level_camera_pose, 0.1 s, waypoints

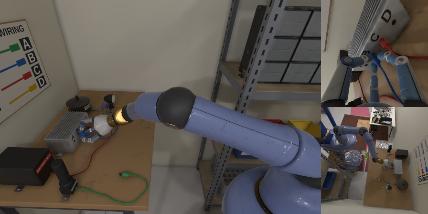R -329 506 546, -88 47 1, 47 88 -2, 17, tips 0 -13 144, 16 8 145, -17 8 146. Base. Camera 552, 1 55 83, 100 -2 0
R418626387412547501547588498017t500500500i500500500m500500500 B500500500

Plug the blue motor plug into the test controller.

R418628387408538501538592498018t500497503i499501501m502500501
